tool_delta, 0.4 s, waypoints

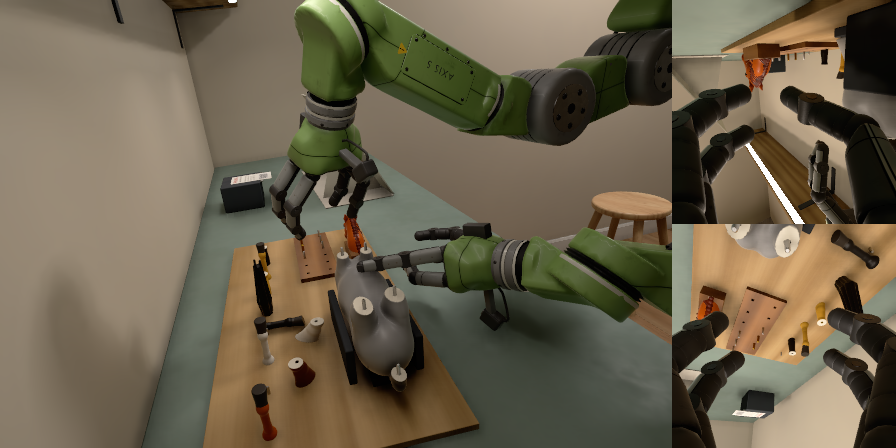R -50 202 531, -23 92 32, -80 0 -59, 75, tips 18 -50 147, 18 41 147, -18 41 147, -18 -43 147. L 79 280 526, -64 22 74, -77 -7 -64, 21, tips 18 4 145, 18 -33 147, -18 -33 146, -18 107 125. Base. Camera 359, -5 38 92, 99 12 0

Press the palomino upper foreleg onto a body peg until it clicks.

R475517513500497503470t500515500i500482500m500482500r500519500 L513498501502501492501t500500500i500500500m500500500r500500500 B500500500
